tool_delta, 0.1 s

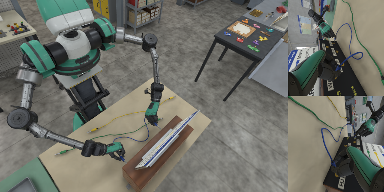R -44 936 292, 50 77 -39, 62 0 79, 3, tips 16 34 125, 16 58 126, 6 45 65, -10 43 57, -22 41 52. L 146 868 483, 43 78 -45, 71 2 70, 3, tips 15 -33 125, 16 -57 126, 6 -45 65, -10 -42 57, -22 -41 52. Base. Camera 991, 7 78 62, 100 -9 0

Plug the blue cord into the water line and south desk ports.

R493498504501500501497t501506498i501494499m500500500r499500499l500500500 L494501505502501502497t501492498i501508498m500500500r500500500l500500500
